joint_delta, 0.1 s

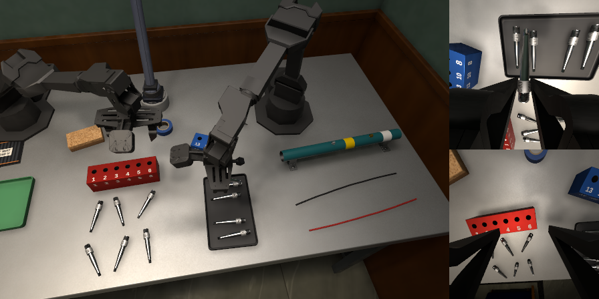R joints 64 49 23 1 112 62, 292 14 172, -4 -5 -100, -4 100 -5, 66. L joints 35 13 96 7 73 -57, 381 221 111, -7 -8 -99, 100 1 -8, 16. Camera 739 224 766, -56 3 -82, 4 100 1

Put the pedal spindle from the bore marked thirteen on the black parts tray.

L513563441427539544496
